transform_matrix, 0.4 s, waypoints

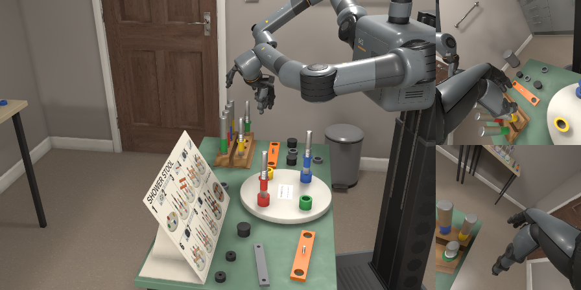R 440 -522 236, 0 -1 -100, 87 -50 0, 96, tips 17 -13 122, 29 106 123, 6 107 125, -18 107 121. L 421 -174 274, -1 -1 -100, 63 77 -1, 36, tips 17 -20 123, 26 -73 125, 6 -73 125, -13 -40 67. Base. Camera 800 1314 916, -12 -88 -46, -99 15 -3
right matrix: 0.497 0.868 0.000 0.440 0.868 -0.497 -0.010 -0.522 -0.009 0.005 -1.000 0.236; gripper: 0.096; thumb: 0.017 -0.013 0.122; index: 0.029 0.106 0.123; middle: 0.006 0.107 0.125; ring: -0.018 0.107 0.121
left matrix: -0.774 0.632 -0.015 0.421 0.633 0.774 -0.006 -0.174 0.008 -0.014 -1.000 0.274; gripper: 0.036; thumb: 0.017 -0.020 0.123; index: 0.026 -0.073 0.125; middle: 0.006 -0.073 0.125; ring: -0.013 -0.040 0.067
base: 0.000 0.000 0.000

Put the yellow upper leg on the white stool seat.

right matrix: 0.497 0.868 0.000 0.441 0.868 -0.497 -0.009 -0.522 -0.008 0.005 -1.000 0.236
left matrix: -0.870 0.494 0.001 0.485 0.494 0.870 0.003 -0.242 0.000 0.003 -1.000 0.250
